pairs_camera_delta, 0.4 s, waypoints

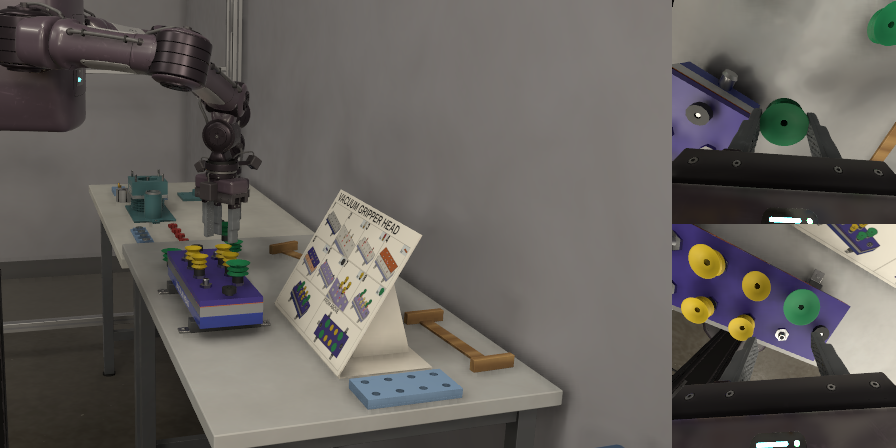R -240 21 1788, -4 97 23, 77 18 -61, 62. L -271 9 2129, -4 97 23, 63 -15 76, 50. Base. Camera 640, 4 -97 -23

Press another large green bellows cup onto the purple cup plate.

R: position x=+1 y=+0 z=+0 rotation rx=+0.1 ry=+0.0 rz=+0.3 | L: position x=-3 y=-11 z=-99 rotation rx=+0.5 ry=+0.0 rz=+0.0 grip=-11 | base forward=+0 left=+0 turn_left=+0.0
